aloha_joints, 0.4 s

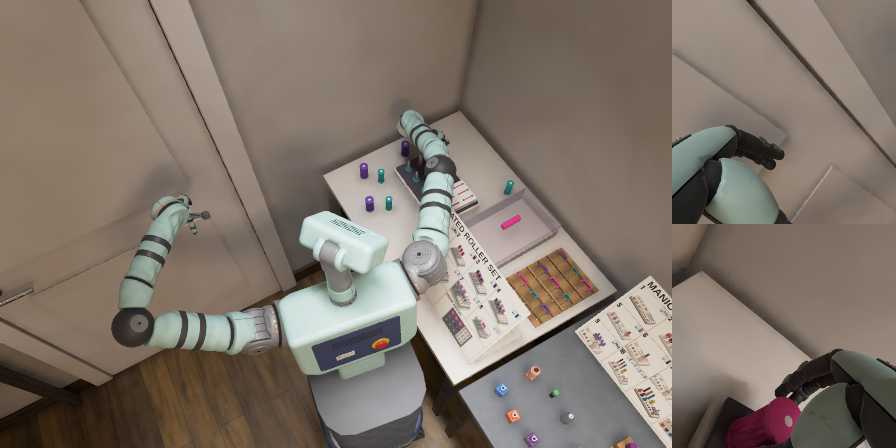R joints 88 55 -108 44 -125 91 -97, 602 -516 92, 0 -1 -100, -12 -99 1, 45, tips 12 10 105, 18 68 105, 3 68 105. L joints 12 128 13 115 128 -67 56, 441 331 374, 0 0 -100, -100 0 0, 81, tips 13 10 103, 18 -89 104, 3 -90 105. Torso joints 237. Base. Camera -431 72 1617, 49 -9 -87, -32 -95 -8
[0.201, 2.239, 0.235, 2.006, 2.227, -1.161, 0.979, 1.00, 0.013, 0.010, 0.103, 0.018, -0.089, 0.104, 0.003, -0.090, 0.105, 1.542, 0.955, -1.890, 0.769, -2.177, 1.595, -1.698, 0.56, 0.012, 0.010, 0.105, 0.018, 0.068, 0.105, 0.003, 0.068, 0.105, 0.237, 0.000, 0.000, 0.000]

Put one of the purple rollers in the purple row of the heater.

[0.201, 2.238, 0.235, 2.005, 2.227, -1.161, 0.978, 1.00, 0.013, 0.010, 0.103, 0.018, -0.089, 0.104, 0.003, -0.090, 0.105, 1.721, 1.066, -1.951, 1.079, -2.232, 1.750, -1.616, 0.56, 0.012, 0.010, 0.105, 0.018, 0.068, 0.105, 0.003, 0.068, 0.105, 0.237, 0.000, 0.000, 0.000]
